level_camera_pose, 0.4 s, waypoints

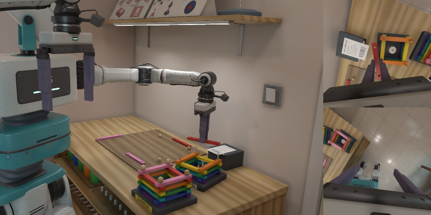R -224 166 764, 0 100 0, -49 0 -87, 128. L 192 429 1272, 0 100 0, -48 0 -88, 17. Base. Camera 572, 1 23 97, 100 -3 0
R444542441500600500451500413128 L548607568500600500452500412017 B500500500

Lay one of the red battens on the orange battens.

L551609558500600500435500424000
